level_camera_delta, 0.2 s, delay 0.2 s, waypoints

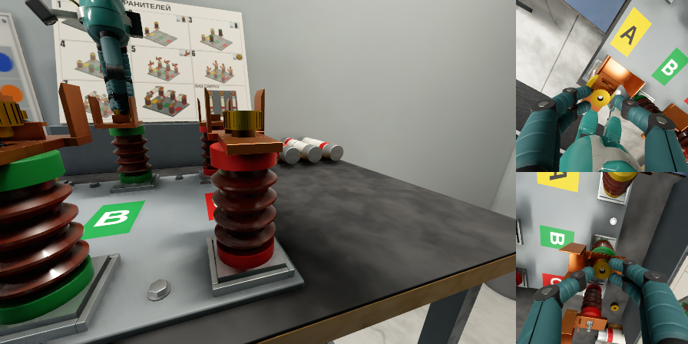R -224 -10 353, 1 100 0, -52 0 85, 19, tips 0 -19 146, 12 17 147, -12 17 147. L -287 -11 73, 1 100 0, 66 0 75, 30, tips 0 24 145, 12 -23 147, -12 -23 147. Base. Camera 142, 0 29 96, 100 0 0

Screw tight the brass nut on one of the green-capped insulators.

R500501501500560501484t500506498i500496498m500496498 L500500500500500500499t500501500i500500500m500499500 B500499500
